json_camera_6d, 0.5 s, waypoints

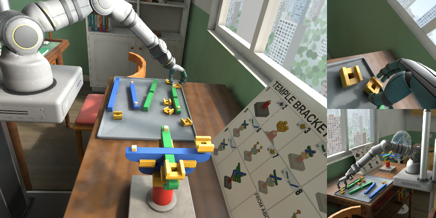R 66 -127 1132, -1 85 53, 93 -19 33, 36, tips 13 15 104, 20 63 106, 5 63 105. Base. Camera 493, 10 -86 -51
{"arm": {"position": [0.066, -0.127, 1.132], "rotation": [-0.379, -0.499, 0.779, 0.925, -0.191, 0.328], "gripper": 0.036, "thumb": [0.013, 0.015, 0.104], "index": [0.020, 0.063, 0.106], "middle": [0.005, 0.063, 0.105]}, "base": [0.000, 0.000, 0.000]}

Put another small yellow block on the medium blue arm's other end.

{"arm": {"position": [0.065, -0.121, 1.136], "rotation": [-0.380, -0.499, 0.779, 0.925, -0.192, 0.328], "gripper": 0.015, "thumb": [0.013, 0.022, 0.104], "index": [0.019, 0.055, 0.105], "middle": [0.005, 0.057, 0.105]}, "base": [0.000, 0.000, 0.000]}
